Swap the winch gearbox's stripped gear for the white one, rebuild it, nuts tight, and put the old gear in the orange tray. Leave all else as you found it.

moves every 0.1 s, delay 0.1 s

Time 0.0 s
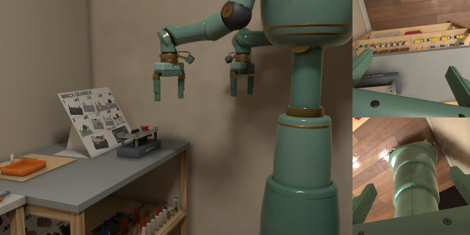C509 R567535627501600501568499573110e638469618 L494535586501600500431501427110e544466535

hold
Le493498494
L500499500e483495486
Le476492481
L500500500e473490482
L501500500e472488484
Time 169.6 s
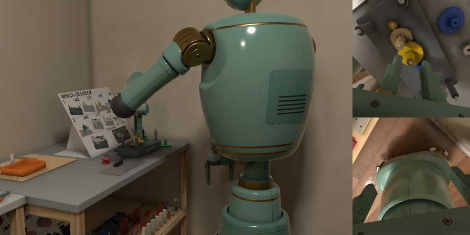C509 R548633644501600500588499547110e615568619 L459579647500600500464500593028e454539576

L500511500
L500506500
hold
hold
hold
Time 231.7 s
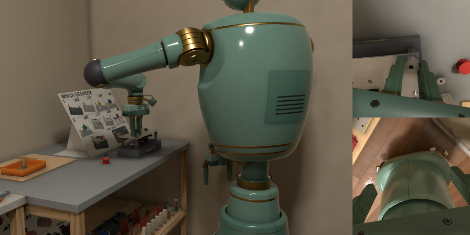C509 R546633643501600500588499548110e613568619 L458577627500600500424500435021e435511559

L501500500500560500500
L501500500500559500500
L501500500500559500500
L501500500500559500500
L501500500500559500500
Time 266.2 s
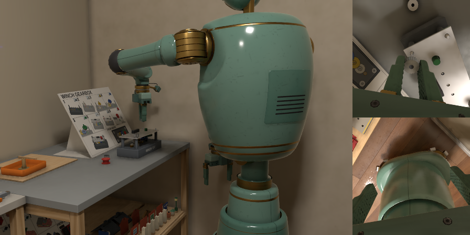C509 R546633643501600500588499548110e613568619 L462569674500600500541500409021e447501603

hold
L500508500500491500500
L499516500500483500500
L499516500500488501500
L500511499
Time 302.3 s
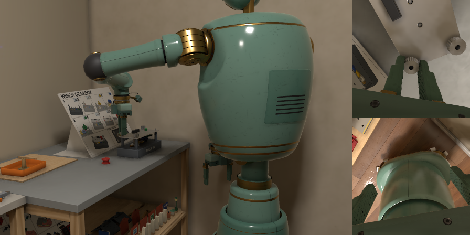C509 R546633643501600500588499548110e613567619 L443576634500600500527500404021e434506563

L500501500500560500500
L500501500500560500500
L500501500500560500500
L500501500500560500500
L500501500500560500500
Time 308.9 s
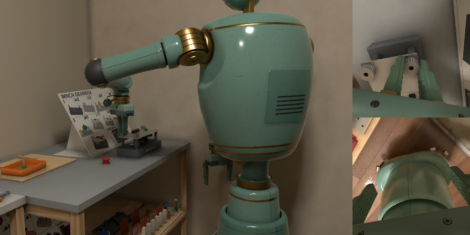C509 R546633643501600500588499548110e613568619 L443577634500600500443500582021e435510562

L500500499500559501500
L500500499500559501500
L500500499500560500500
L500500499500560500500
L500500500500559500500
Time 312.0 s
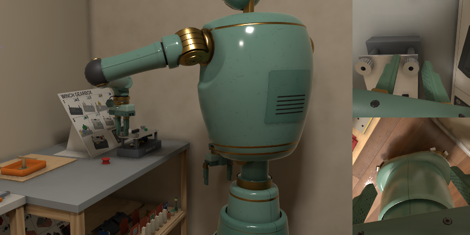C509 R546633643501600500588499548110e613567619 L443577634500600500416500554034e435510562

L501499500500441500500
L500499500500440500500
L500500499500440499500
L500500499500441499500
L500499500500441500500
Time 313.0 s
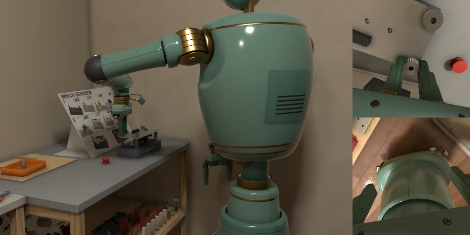C509 R546633643501600500588499548110e613567619 L444577634500600500474500403021e435507563

L500500500500525500500
L500500500500547500500e500500501
L500500500500557500500
L500500500500559500500
L500500500501560500500
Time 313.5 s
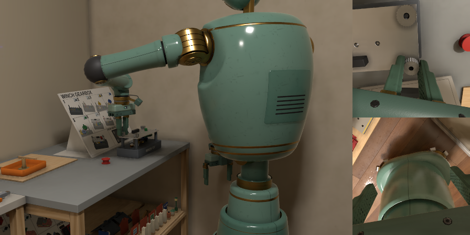C509 R546633643501600500588499548110e613567619 L443577634500600500425500434021e435508563

L500500500501560500500
L500500500500559500500
L500500500500559501500
L500500500500559500500
L500500500500560500500
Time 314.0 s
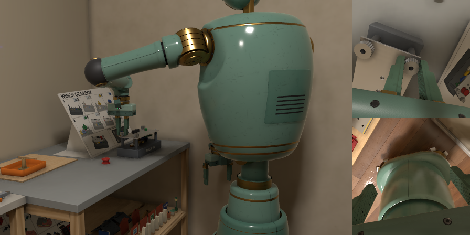C509 R546633643501600500588499548110e613567619 L443577634500600500408500539021e435510562

L500500500500560501500
L500500500500559501500
L500500500500559500500
L501500500500560500500
L501500500500560500500
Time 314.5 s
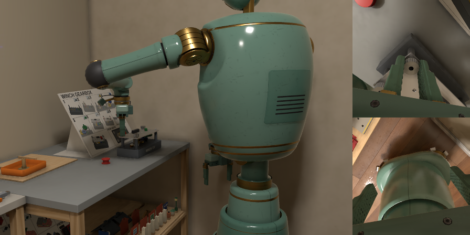C509 R546633643501600500588499548110e613567619 L443577634500600500495500600021e436512562

L501500500500559500500
L500500500500559500500e500500500
L500500499500559500500
L500500499500559500500
L500500499500560500500
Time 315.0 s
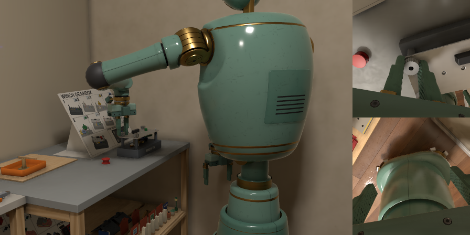C509 R546633643501600500588499548110e613567619 L443578634500600500592500538021e436513562

L500500499500560500500
L500500499500555500513
L500500499500534500500
L500500500500512500500
hold
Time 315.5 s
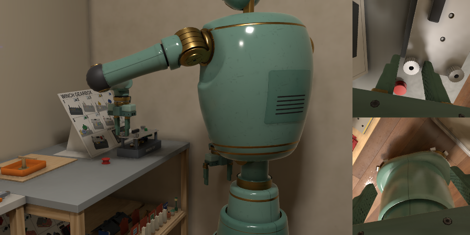C509 R546633643501600500588499548110e613567619 L443578634500600500590500456034e436514561

hold
hold
L500499499500475500500
L500499500500450500500
L501499500500441500500
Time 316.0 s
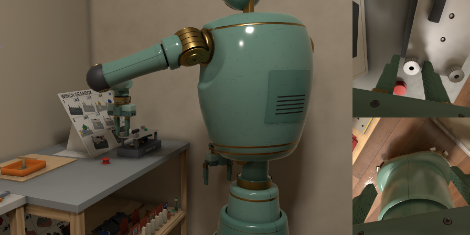C509 R546633643501600500588499548110e613567619 L443578633500600500598500478034e436514562

L501499500500441500500
L500499500500441500500
L500499500500441500500
L500500499500441500500
L500499500500440500500
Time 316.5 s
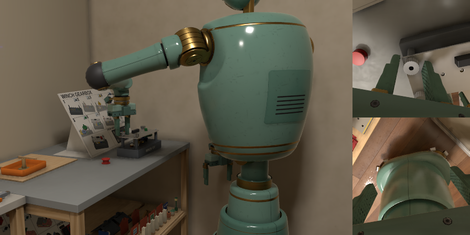C509 R546633643501600500588499548110e613567619 L443577634500600500563500578034e436512562

L501499500500440500500
L501500499500441500500
L500500500500441500500
L500499500500441500500
L500499500500440500500
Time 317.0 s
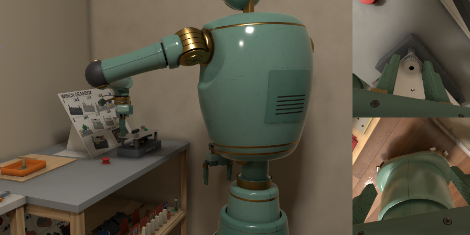C509 R546633643501600500588499548110e613567619 L443577634500600500468500595034e435511562

L500499500500440500500
L500500499500441500500
L500500499500441500500e498494501
L501500500500441499500
L501499500500441499500
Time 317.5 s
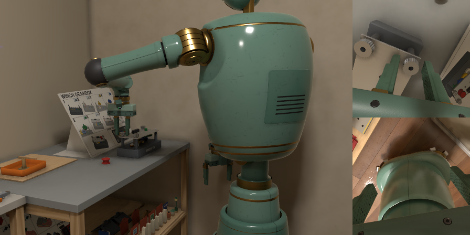C509 R546633643501600501588499548110e613568619 L443578634499600500401499512034e435509562

L500499500500441500500
L500500500500441500500
L501500500500440500500
L501499500500444500466
L500499500500466500500
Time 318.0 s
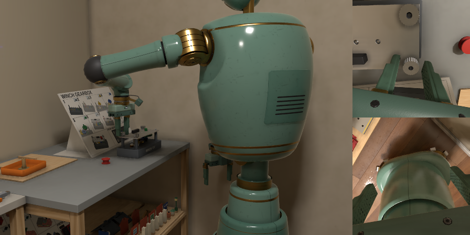C509 R546633643501600500588499548110e613568619 L443578634500600500446500416034e434507563

L500499500500488500500
hold
L500499500500504500500
L500500500500525500500
L500500500500548500500
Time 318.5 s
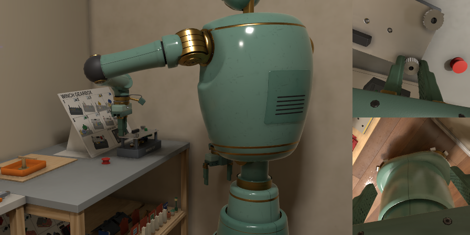C509 R546633643501600500588499548110e613568619 L443577634500600500468500405021e434507563

L500500500500558500500
L500500500500559500500
L500500500500559500500
L500500500500559500500
L500500500500559500500
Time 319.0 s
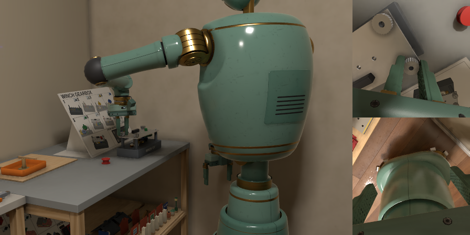C509 R546633643501600500588499548110e613568619 L443578634500600500404500473021e435509563

L500500500500560500500
L500500500500560500500
L500500500500559500500e500499500
L500500500500559500500
L500500500500559500500
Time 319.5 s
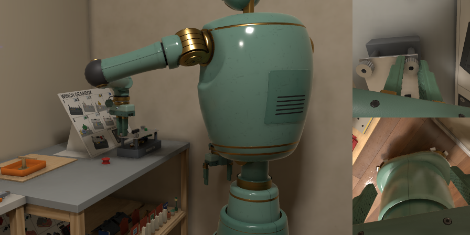C509 R546633643501600500588499548110e613568619 L443578634500600500434500575021e435510562

L500500500500560500500
L500500500500560500500
L500500500500559500500
L500500500500559500500
L500500500500559500500
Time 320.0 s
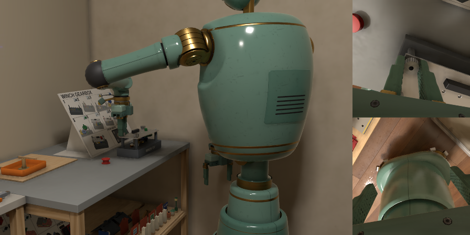C509 R546633643501600500588499548110e613568619 L443578634500600500538500592021e436512562

L500500500500559500500
L500500500500560501500
L500500500500560501500
L500500499500559500500
L500500499500555500513
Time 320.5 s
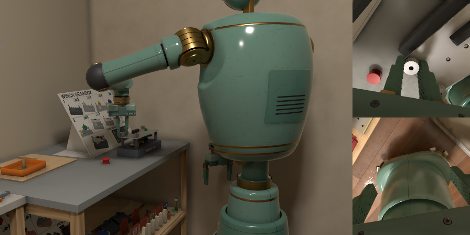C509 R546633643501600500588499548110e613568619 L443578634500600500600500494021e436514562

L500500500500535500500
hold
L501499500500502500500
hold
L500500499
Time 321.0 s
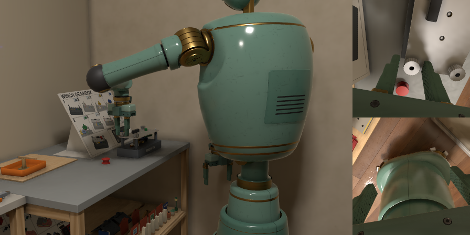C509 R546633643501600500588499548110e613568619 L443578634500600500589500454034e437515562

L500500499
hold
hold
L500499500500475500500
L500499500500450500500
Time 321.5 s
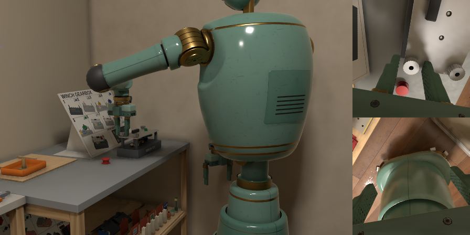C509 R546633643501600500588499548110e613568619 L443578634500600500591500458034e437515561

L500500500500441500500
L500500500500441500500
L500499500500440500500
L501499500500440500500
L501499500500441500500
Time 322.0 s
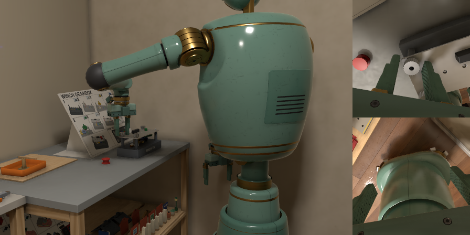C509 R546633643501600500588499548110e613568619 L443578634500600500578500562034e436513562

L500499500500441500500
L500500500500441500500
L500500499500441500500
L500499499500440500500
L500499500500440500500e498493502
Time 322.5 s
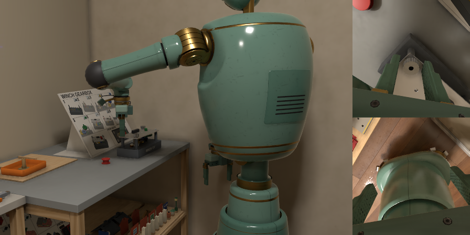C509 R546633643501600500588499548110e613568619 L443578634500600500467500594034e435511562

L501500500500441500500
L500499500500441500500
L500500500500441499500
L500500500500441499500
L501500499500440500500
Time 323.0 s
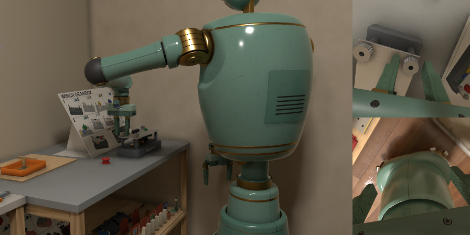C509 R546633643501600500588499548110e613568619 L443578634500600500401500512034e435509563

L501499499500440500500
L500499500500441500500
L500499500500441500500
L501500500500441500500
L500500500500445500466
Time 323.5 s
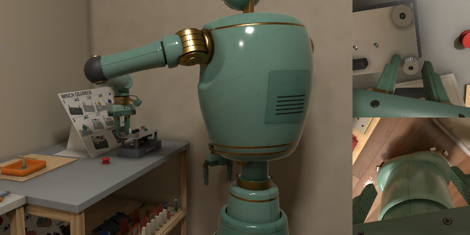C509 R546633643501600500588499548110e613568619 L443578634500600500437500422034e435508563

L500499500500466500500
L500499500500488500500
hold
L500499500500504500500
L500499500500525500500
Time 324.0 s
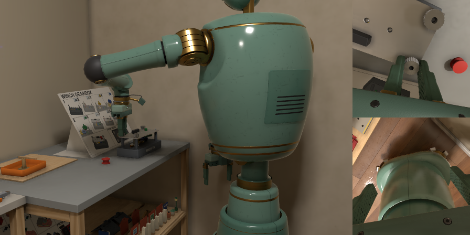C509 R546633643501600500588499548110e613568619 L443578634500600500472500404021e434507563

L500499500500547500500
L500499500500557500500
L500499500500559500500
L500499500500560500500
L500499500500560500500
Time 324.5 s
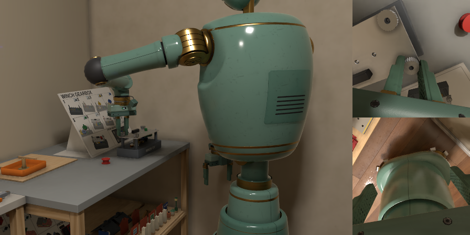C509 R546633643501600500588499548110e613568619 L443578634500600500407500462021e435509563

L500499500500559500500
L500499500500559500500e500500500
L500499500500560500500
L500499500500560500500
L500499500500559500500
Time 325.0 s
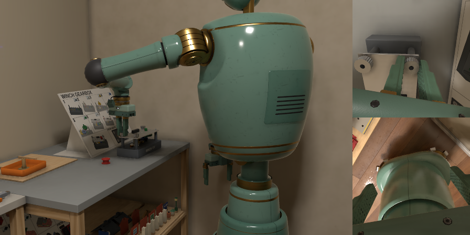C509 R546633643501600500588499548110e613568619 L443578634500600500426500567021e435510563

L500499500500559500500
L500499500500559500500
L500499500500559500500
L500499500500560500500
L500499500500560500500
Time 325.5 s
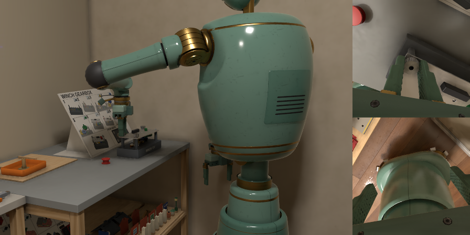C509 R546633643501600500588499548110e613568619 L444578634500600500528500596021e436512562

L500499500500559500500
L500499500500559500500
L500499500500560500500
L500499500500560500500
L500499500500559500500
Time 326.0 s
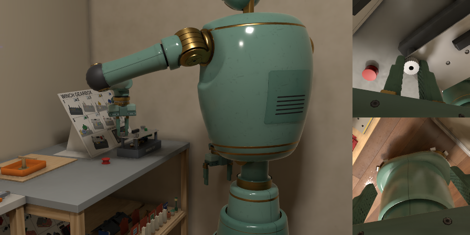C509 R546633643501600500588499548110e613568619 L443578634500600500599500516021e436514562

L500499500500555500513e500500500
L500499500500535500500
hold
hold
hold
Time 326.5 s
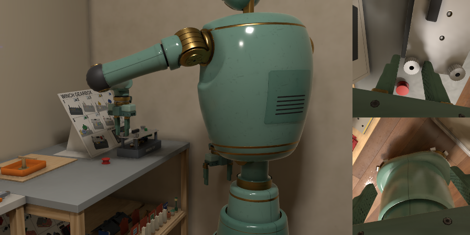C509 R546633643501600500588499548110e613568619 L443578634500600500589500454034e436514562

hold
L500500500501475500500
L500500500501450500500
L500500500500441500500
L501500500500441500500
L501500500500441500500
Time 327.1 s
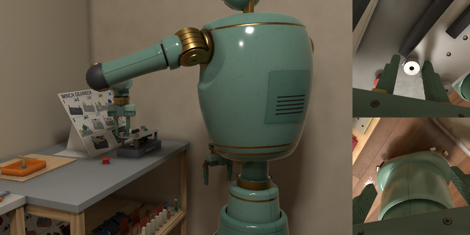C509 R546633643501600500588499548110e613568619 L443578634500600500598500522034e436513562

L500499499500441500500
L500499499500440500500
L500500500500440500500
L500500500500441500500
L501499500500441500500
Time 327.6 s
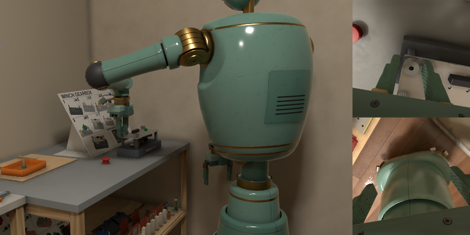C509 R546633643501600500588499548110e613568619 L443578634500600500533500594034e436512562

L501499500500440500500
L500500499500440500500
L500500499500441500500
L500499500500441500500
L500499500500441500500
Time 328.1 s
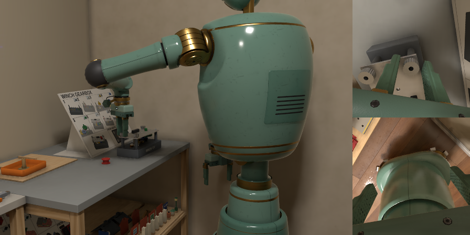C509 R546633643501600500588499548110e613568619 L443578634499600500429500571034e435511562

L500500500500440499500
L501500500500440500500e499495501
L501499500500445500466
L500499500501466500500
L500500499500488500500
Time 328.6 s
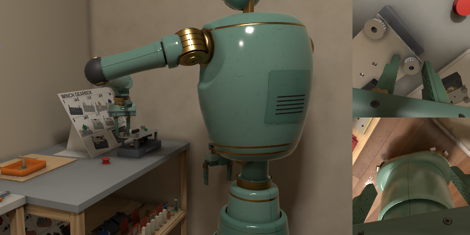C509 R546633643501600500588499548110e613567619 L444578634500600500405500469026e435509563

L500500500500498500500
L500500500500504500500
L500500500500525500500
L500500500500548500500
L500500500500558500500
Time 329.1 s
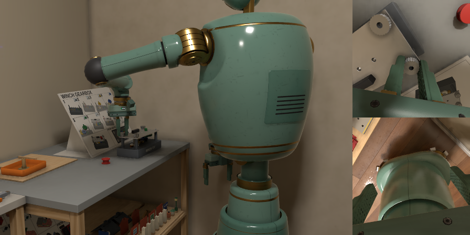C509 R546633643501600500588499548110e613567619 L443578634500600500404500474021e435509563

L500499499500559500500
L500499500500559500500
L500499500500559500500
L500499500500560500500
L500500500500560501500
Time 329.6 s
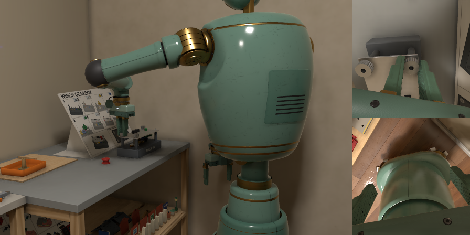C509 R546633643501600500588499548110e613567619 L443578634500600500441500581021e435511562

L500500500500560501500
L500500500500560500500
L500500500500560500500e500500499
L500499500500560500500
L501499500500561500500
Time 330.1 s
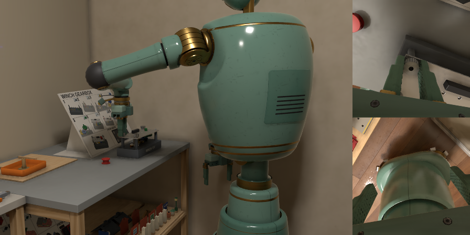C509 R546633643501600500588499548110e613567619 L443578634500600500548500588022e436512562

L501499500500560500500
L501500499500560500500
L500500500500560500500
L500500500500560500500
L500500500500556500512
